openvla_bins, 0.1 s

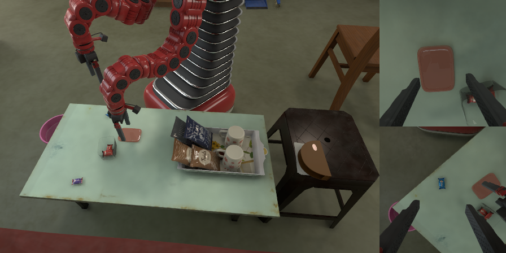R -392 -206 963, -1 62 78, 65 60 -47, 80. L -287 18 1014, 0 62 79, -6 79 -62, 80. Camera 870, 0 -61 -79

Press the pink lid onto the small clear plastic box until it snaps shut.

128 128 128 128 128 128 255 129 128 128 128 128 128 254
